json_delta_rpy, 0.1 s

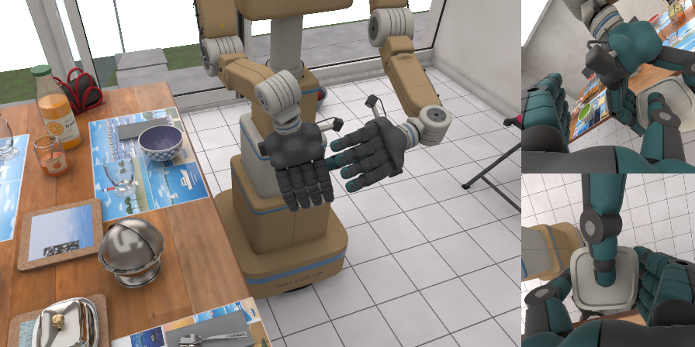R 501 -144 882, 6 28 -96, 97 -26 -1, 95, tips 0 -67 180, 43 53 183, 14 53 183, -14 53 183, -43 53 183. L 568 -123 982, 7 -99 -13, -74 4 -67, 156, tips 0 92 182, 43 -93 183, 14 -93 183, -14 -93 183, -43 -93 183. Camera 1179 -508 1576, -71 26 -66, 34 94 0

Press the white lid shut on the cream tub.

{"right": {"position": {"x": -0.5, "y": -0.5, "z": -3.6}, "grip": 0.51}, "left": {"position": {"x": 1.1, "y": -0.9, "z": 5.6}, "rotation": {"roll": -0.4, "pitch": 1.1, "yaw": -0.2}, "thumb": {"thumb_x": 0.0, "thumb_y": 1.6, "thumb_z": -0.9}}}
